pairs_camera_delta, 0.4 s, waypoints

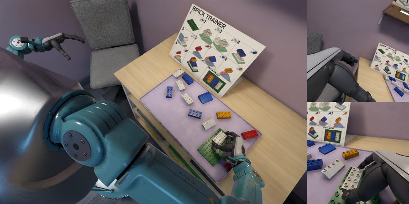R 308 168 711, -38 -8 92, 77 -59 27, 42, tips 18 7 124, 15 83 125, 6 45 63. L -381 -260 758, 87 46 16, -39 85 -34, 96, tips 15 12 123, 21 -106 124, 4 -106 125. Base. Camera 748, -5 -47 -88

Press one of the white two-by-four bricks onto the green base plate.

R: position x=-2 y=-5 z=-5 rotation rx=+0.0 ry=+0.0 rz=+0.1 grip=+12 thumb thumb_x=-2 thumb_y=-8 thumb_z=+0 index index_x=+0 index_y=+12 index_z=+0 middle middle_x=+0 middle_y=-1 middle_z=+5 | L: position x=+0 y=+0 z=+0 | base forward=+0 left=+0 turn_left=+0.0
